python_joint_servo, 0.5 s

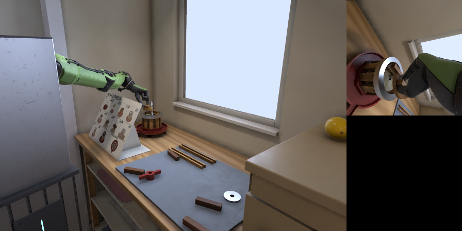R joints 33 66 31 -92 42, 194 -786 186, -58 18 -80, -30 -96 0, 3, tips 16 34 124, 16 59 125, 7 45 63, -10 43 56. Torso joints 730. Camera -805 187 529, 60 -75 -28, -78 -62 0
arm.servo_j([0.570, 1.156, 0.538, -1.614, 0.731])
arm.gripper.move(0.003)
arm.move_thumb(0.016, 0.034, 0.124)
arm.move_index(0.016, 0.059, 0.125)
arm.move_middle(0.007, 0.045, 0.063)
arm.move_ring(-0.010, 0.043, 0.056)
torso.move(0.730)

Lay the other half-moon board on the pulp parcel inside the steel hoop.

arm.servo_j([0.588, 1.125, 0.444, -1.465, 0.764])
arm.gripper.move(0.000)
arm.move_thumb(0.017, 0.045, 0.121)
arm.move_index(0.018, 0.048, 0.122)
